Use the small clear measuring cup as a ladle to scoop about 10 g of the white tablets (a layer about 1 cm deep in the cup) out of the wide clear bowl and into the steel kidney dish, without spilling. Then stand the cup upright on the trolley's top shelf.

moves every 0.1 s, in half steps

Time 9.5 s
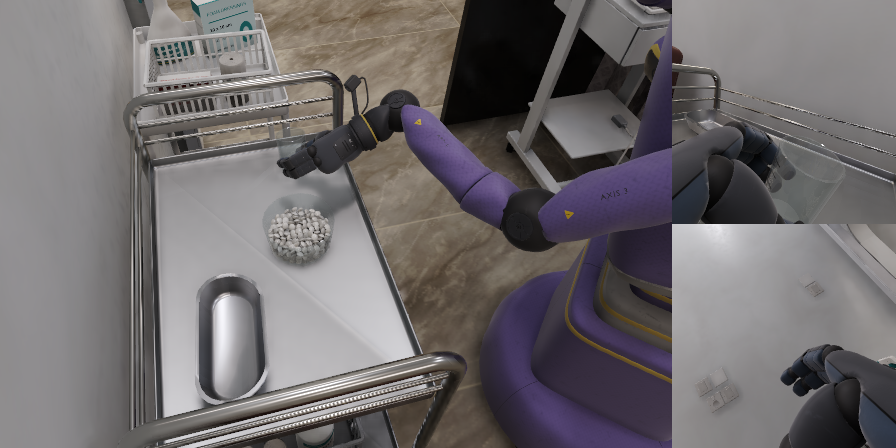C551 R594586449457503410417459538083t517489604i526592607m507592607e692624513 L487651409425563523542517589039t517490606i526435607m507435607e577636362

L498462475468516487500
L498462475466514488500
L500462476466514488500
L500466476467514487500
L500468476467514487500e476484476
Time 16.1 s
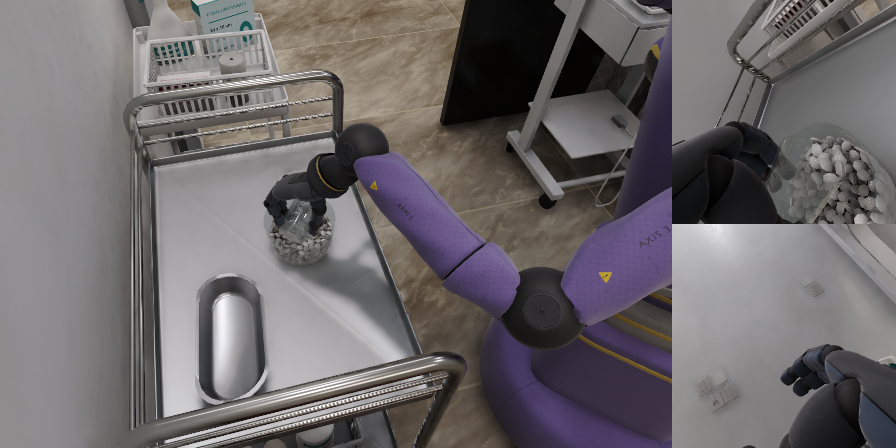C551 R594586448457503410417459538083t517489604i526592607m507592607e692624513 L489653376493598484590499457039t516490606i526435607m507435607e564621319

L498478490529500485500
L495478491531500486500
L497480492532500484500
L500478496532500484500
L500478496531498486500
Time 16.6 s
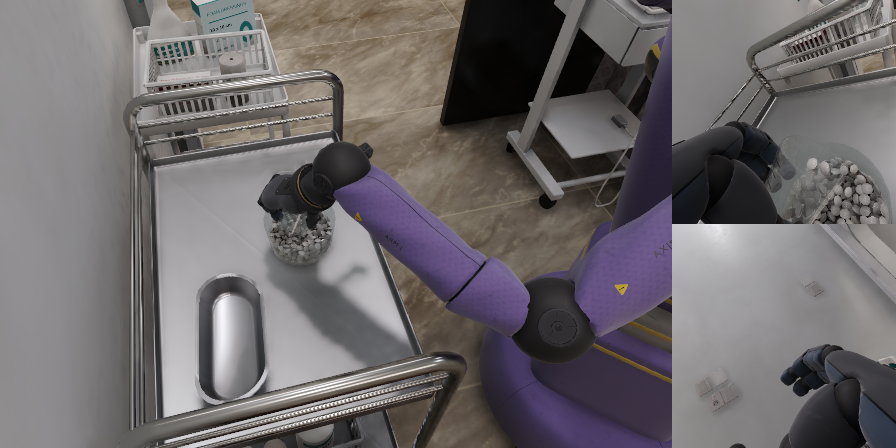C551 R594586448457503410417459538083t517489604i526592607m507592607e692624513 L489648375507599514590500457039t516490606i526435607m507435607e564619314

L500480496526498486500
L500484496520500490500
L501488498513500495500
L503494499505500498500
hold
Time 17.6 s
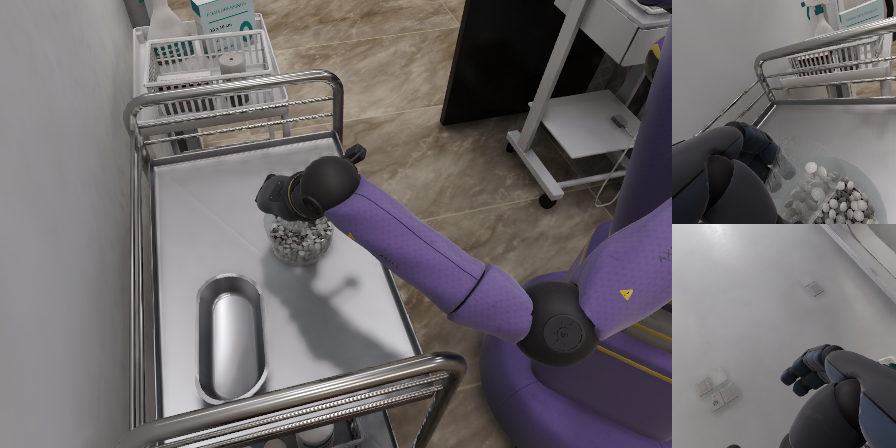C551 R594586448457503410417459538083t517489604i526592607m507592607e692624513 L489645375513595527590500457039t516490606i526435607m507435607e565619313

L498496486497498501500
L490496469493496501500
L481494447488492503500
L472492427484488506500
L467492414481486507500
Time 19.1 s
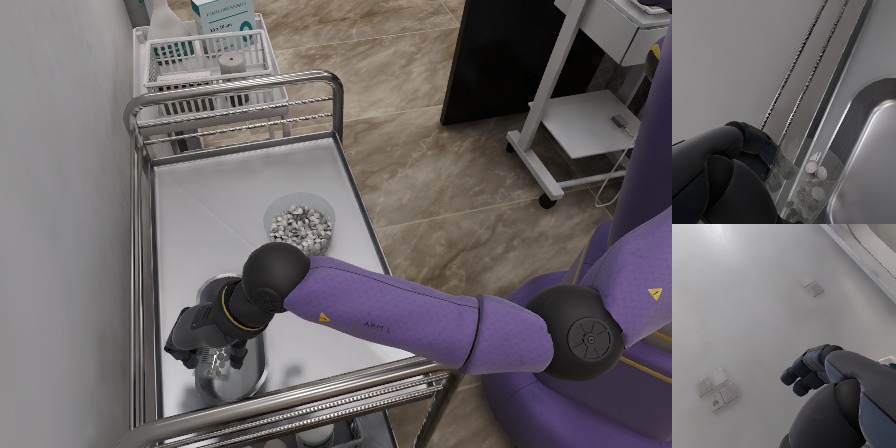C551 R594586448457503410417459538083t517489604i526592607m507592607e692624513 L466649315499598478599499488039t516490606i526435607m507435607e562608305

L495508487466496506500
L500506504464498507500
L503506512464500507500
L504506515464502505500
L505504513464502505500
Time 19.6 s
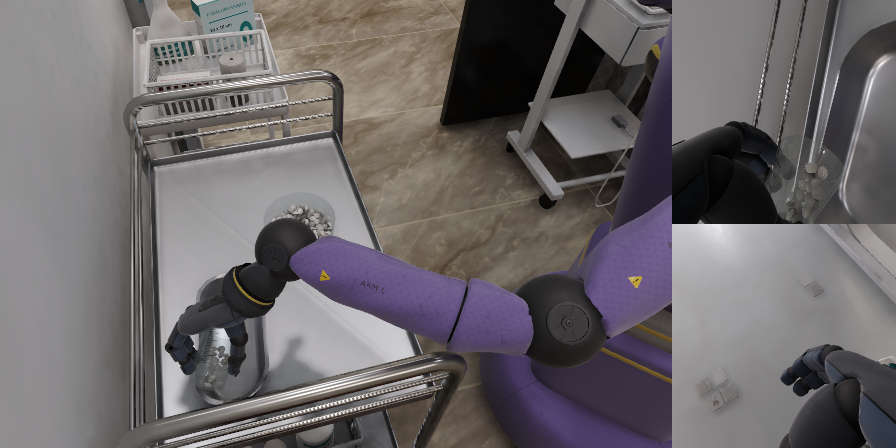C551 R594586448457503410417459538083t517489604i526592607m507592607e692624513 L465651316494585447599499488039t516490606i526435607m507435607e561610309

L505502513467500505500
L505502513470500504500
L506500511471500504500
L505498513471500504500
L502496514471500504500
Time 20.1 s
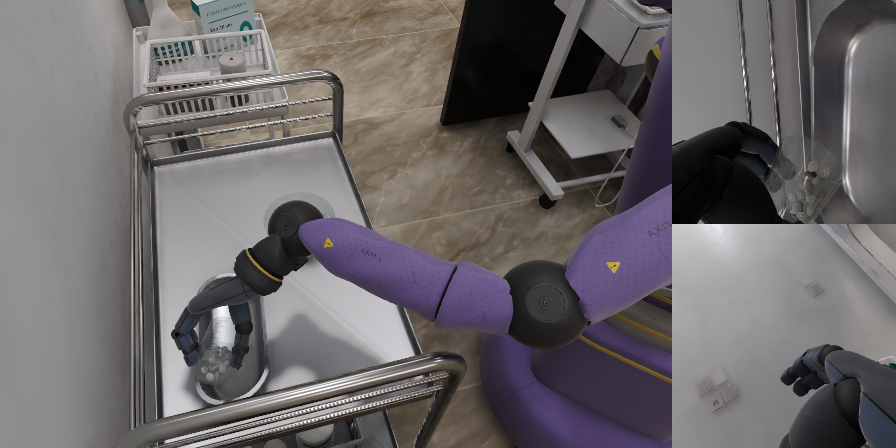C551 R594586448457503410417459538083t517489604i526592607m507592607e692624513 L465652319492566425599499489039t516490606i526435607m507435607e560612315

L504496515471500504500
L505496513471500504500
L504494515471500504500
L504492515471500504500
L505492513474500503500
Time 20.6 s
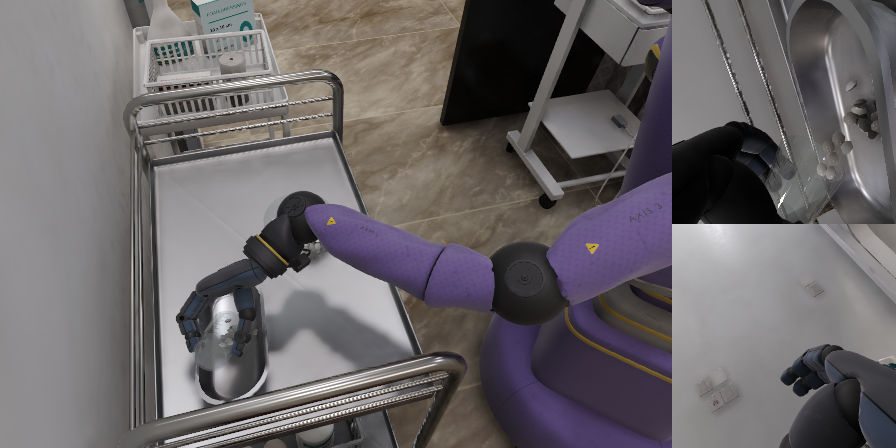C551 R594586448457503410417459538083t517489604i526592607m507592607e692624513 L466651322490544411599499489039t516490606i526435607m507435607e558614323

L505494509481500502500
L505496504488500503500
L503496504
hold
L503496499
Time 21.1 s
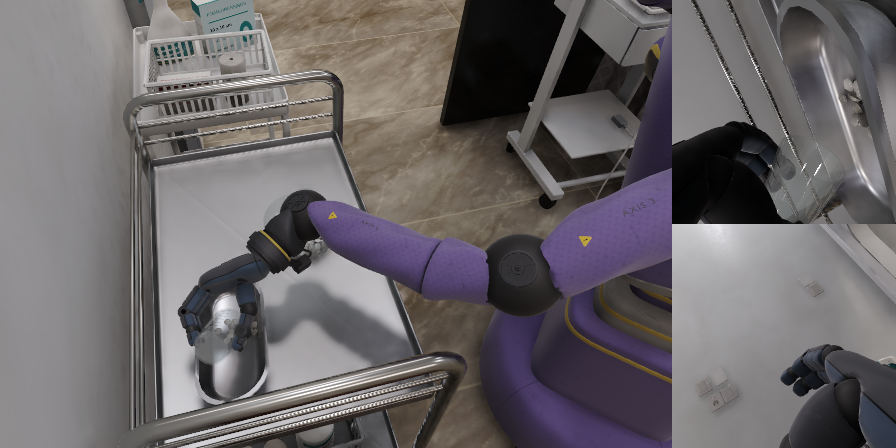C551 R594586448457503410417459538083t517489604i526592607m507592607e692624513 L466650324490536407599500489039t516490606i526435607m507435607e558615326

hold
hold
hold
L504494502504500500500
L505490504512498503500
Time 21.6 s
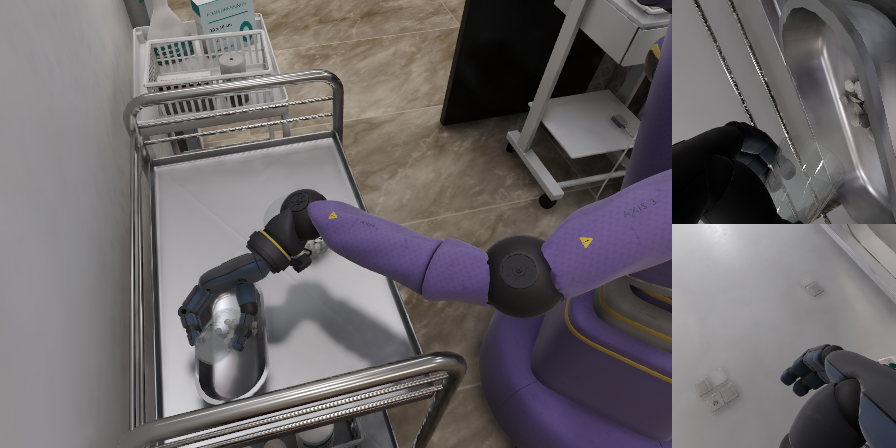C551 R594586448457503410417459538083t517489604i526592607m507592607e692624513 L466650324490539408599500489039t516490606i526435607m507435607e558615325

L505486509521496507500
L508484512529494509500
L508480512533492509500e499492484
L508478512535492510500
L508478515534492512500
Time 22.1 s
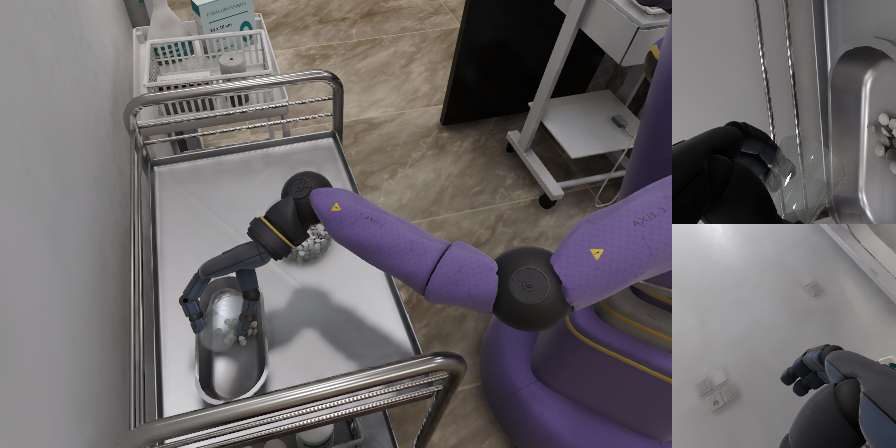C551 R594586448457503410417459538083t517489604i526592607m507592607e692624513 L467647327490560420599511496039t516490606i526435607m507435607e558614321

L508480515534492512500
L510482522535494510500
L512484530537494511500
L517488543536492512500
L520492556534492512500
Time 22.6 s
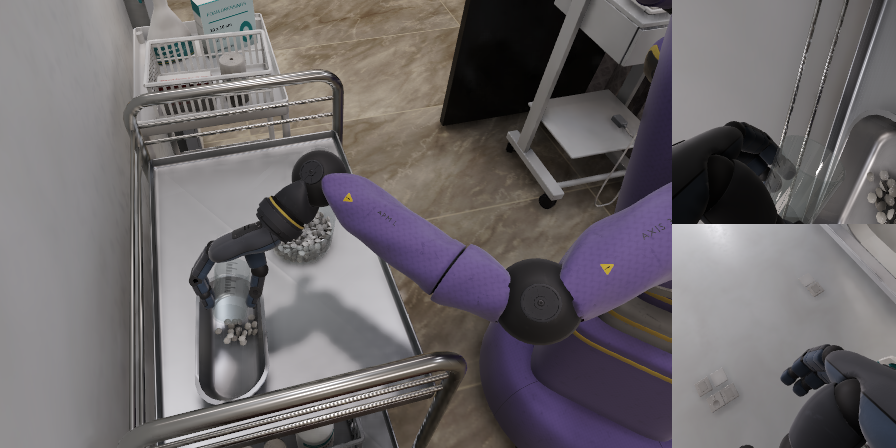C551 R594586448457503410417459538083t517489604i526592607m507592607e692624513 L470644337486583446597522510039t516490606i526435607m507435607e560615318

L522494566535492510500
L525496569535492510500
L525496569534492512500
L525496569534494512500
L525496569535494510500e509518524
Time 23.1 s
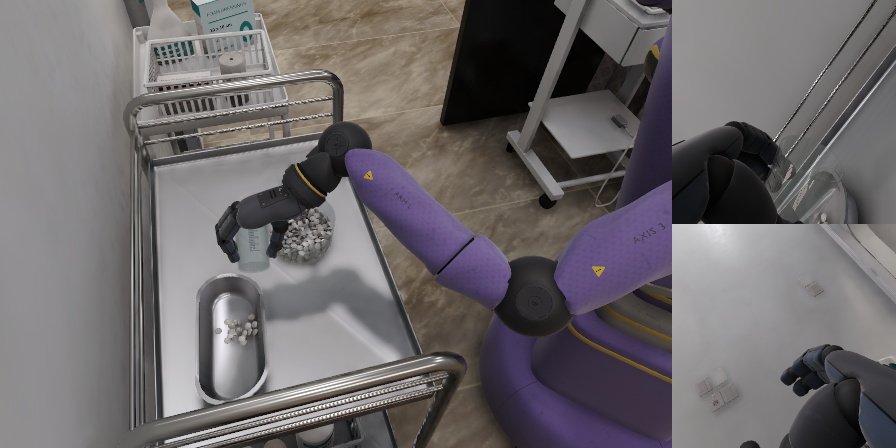C551 R594586448457503410417459538083t517489604i526592607m507592607e692624513 L475644357479594474593527524039t516490606i526435607m507435607e562621323

L525496569535492510500e511518525
L526496572536492512500e511524529
L526498572536494512500
L525498569535494510500
L525498569535492510500
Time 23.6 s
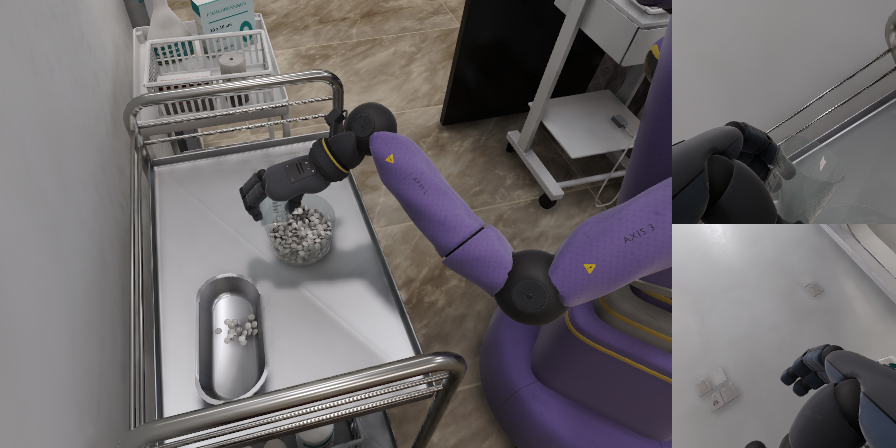C551 R594586448457503410417459538083t517489604i526592607m507592607e692624513 L481644377470595504588526540039t516490606i526435607m507435607e566628330

L525498569537492511500
L524502566534494512500
L524506562534494512500
L521512558537492511500
L521518554537492511500e528524526
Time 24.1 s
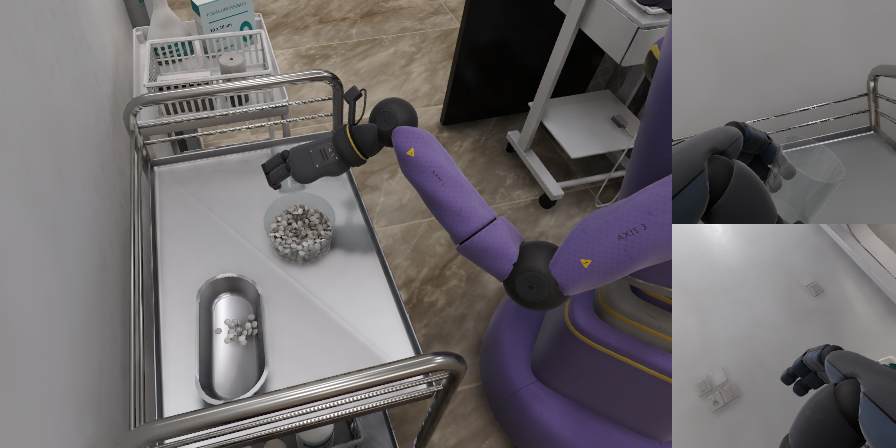C551 R594586448457503410417459538083t517489604i526592607m507592607e692624513 L486646395458585532582519554039t516490606i526435607m507435607e573636339

L520522551534494512500
L519522549534494512500
L519524549537492511500
L520522551537492511500
L518524550534494512500e530516531
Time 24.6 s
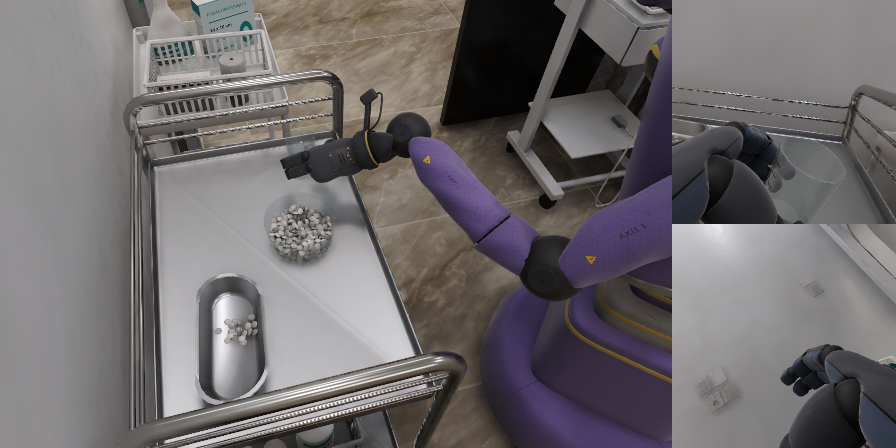C551 R594586448457503410417459538083t517489604i526592607m507592607e692624513 L490652410447565554576509565039t516490606i526435607m507435607e582642347

L518524546533494511500e520508523
L518528542531494510500e511504518
L513532533523496506500e502500510
L509538519515498505500e496498505
L504534506508498502500e496498505
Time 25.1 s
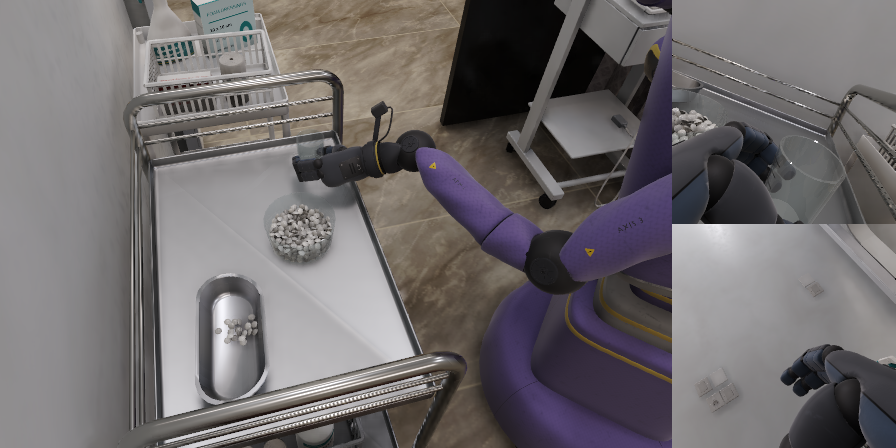C551 R594586449457503410417459538083t517489604i526592607m507592607e692624513 L493662419440548564573500568039t516490606i526435607m507435607e585644350

L502528501
L501516498
L503508499
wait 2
L501498498
hold
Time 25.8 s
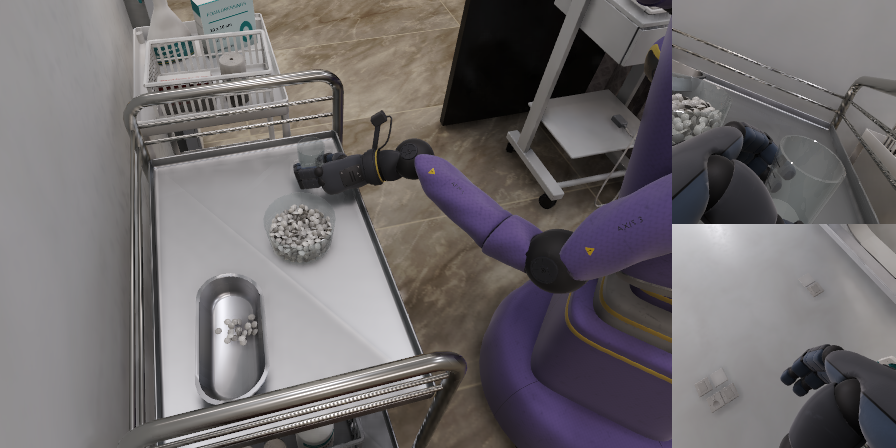C551 R594586448457503410417459538083t517489604i526592607m507592607e692624513 L493666419440548564573500569039t516490606i526435607m507435607e585644351

hold
hold
hold
L499498497
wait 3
Lt501485499i500510498m500506499
Lt499500500i500499500m500499500
Lt500502500i500498500m500498500
L503498499t500503500i500496500m500496500
Lt500508500i500489500m500489500
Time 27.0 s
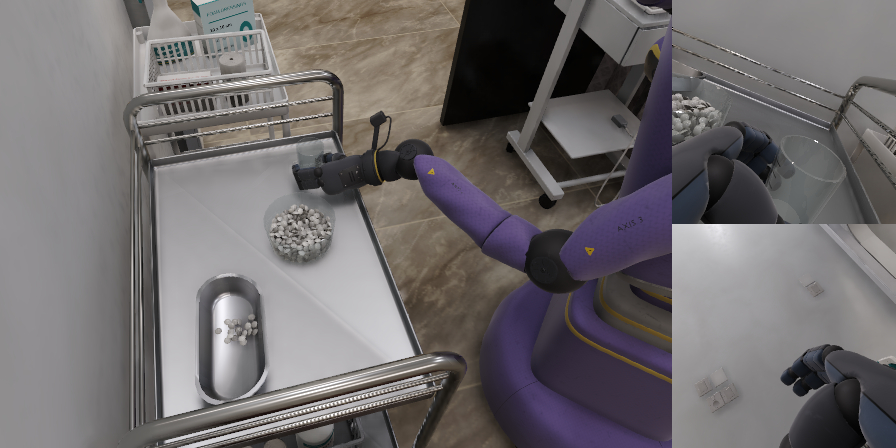C551 R594586448457503410417459538083t517489604i526592607m507592607e692624513 L493666419440548564573500569045t517493606i526432607m507432607e585644351

Lt500510499i500487499m500488499
Lt500506500i500491500m500491500
Lt500501500
L504492497t500501500i500496500m500496500
L508488493
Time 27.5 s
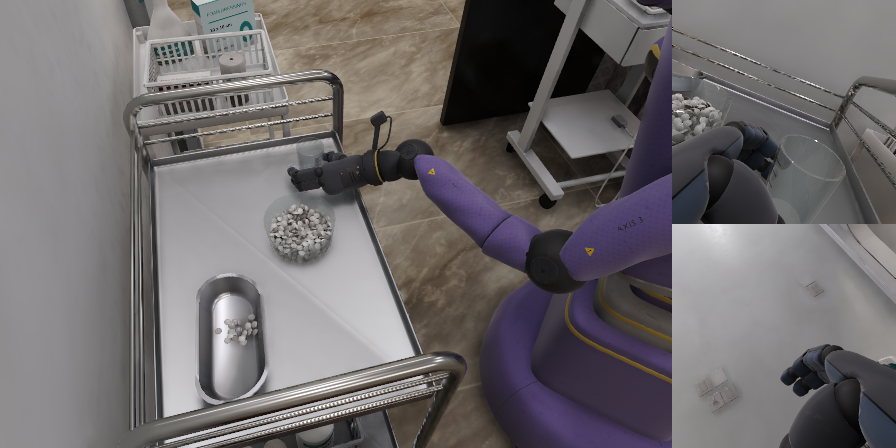C551 R594586448457503410417459538083t517489604i526592607m507592607e692624513 L493665419440548564573500569064t516500606i526420607m507420607e586644350

L515480483
L523468475
L525460470
L528454469
L527448471t500510499i500490500m500490500e503502466
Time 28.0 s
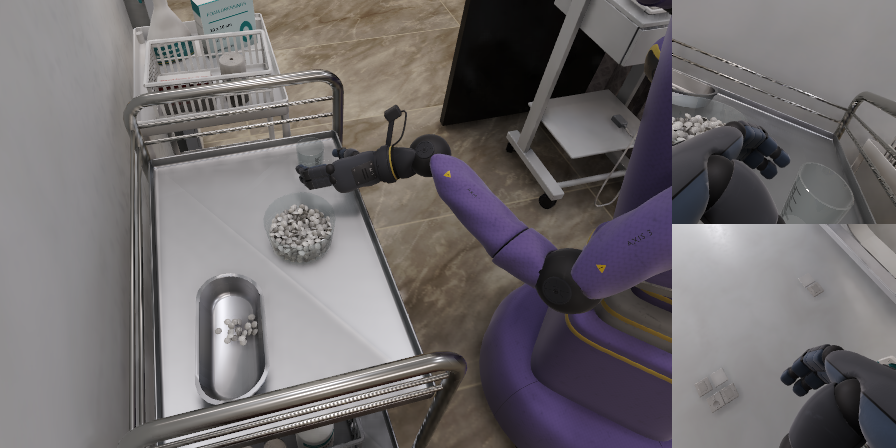C551 R594586448457503410417459538083t517489604i526592607m507592607e692624513 L499657413440548564573500569068t516501605i526418606m507418606e589646343

L523440475e496498471
L519430478e491494481
L517422482e489494490
L514420484e484492497
L513422486e480490500
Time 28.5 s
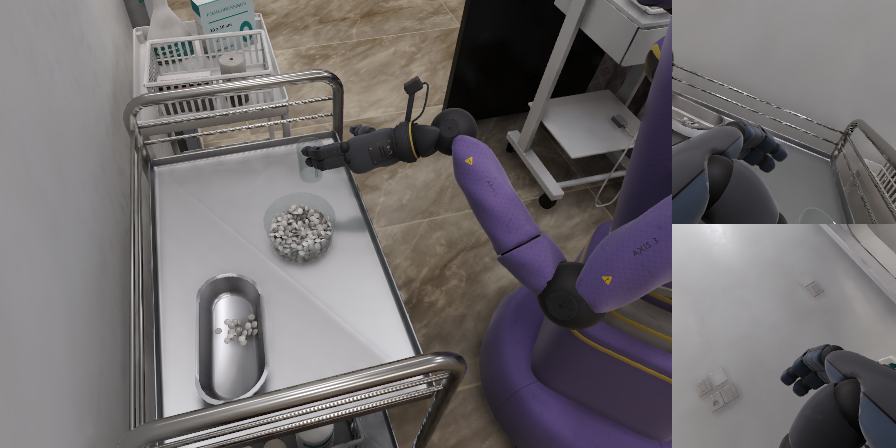C551 R594586448457503410417459538083t517489604i526592607m507592607e692624513 L504639408440548564573500569083t516511604i526408607m507408607e587645337

L510434487
L509452491
L504472495
L504488497
hold
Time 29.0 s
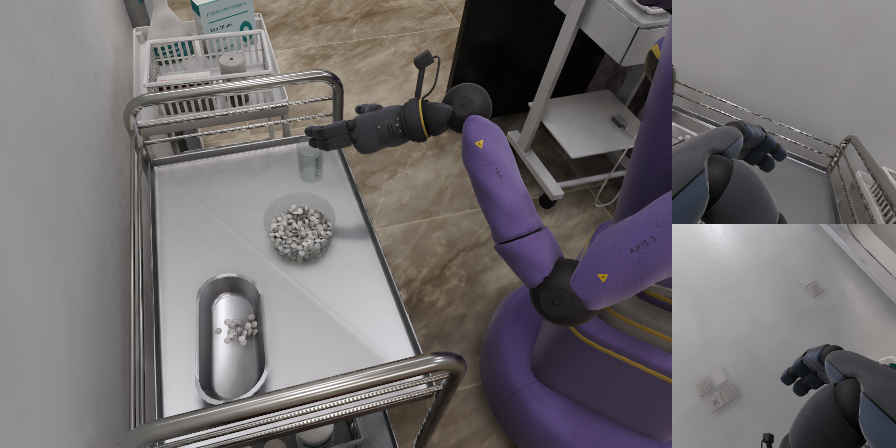C551 R594586448457503410417459538083t517489604i526592607m507592607e692624513 L506628406440548564573500569083t516511604i526408607m507408607e584644338

hold
hold
hold
hold
hold
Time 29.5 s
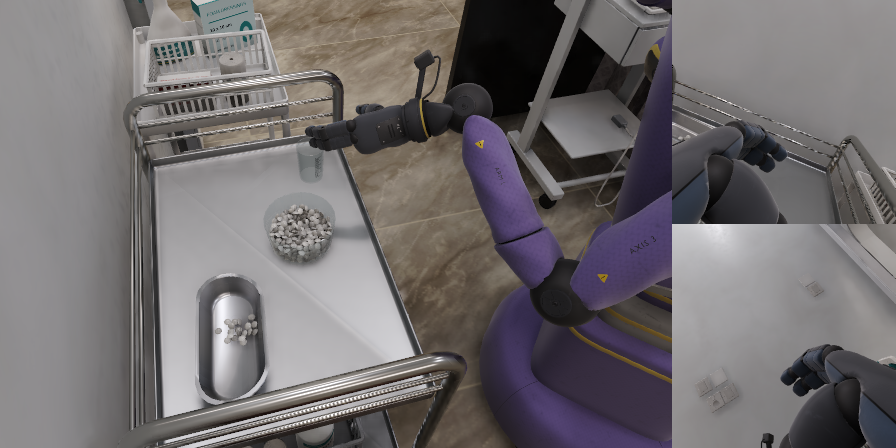C551 R594586448457503410417459538083t517489604i526592607m507592607e692624513 L506628406440548564573500569083t516511604i526408607m507408607e584644338

hold
hold
hold
hold
hold
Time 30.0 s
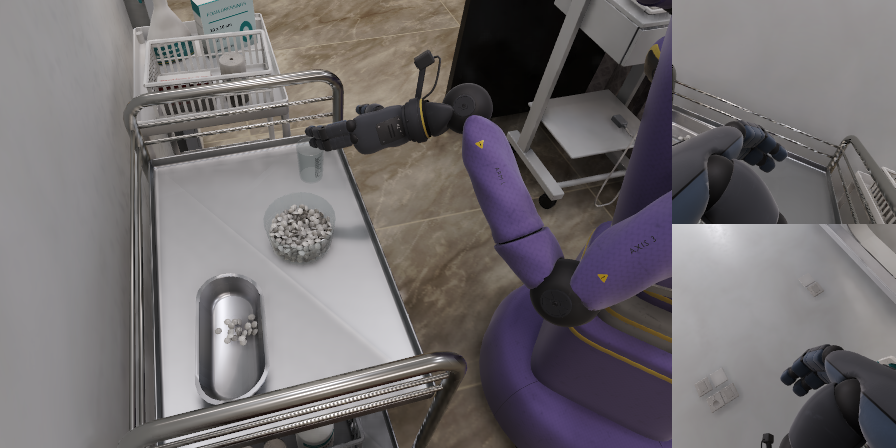C551 R594586448457503410417459538083t517489604i526592607m507592607e692624513 L506628406440548564573500569083t516511604i526408607m507408607e584644338

done
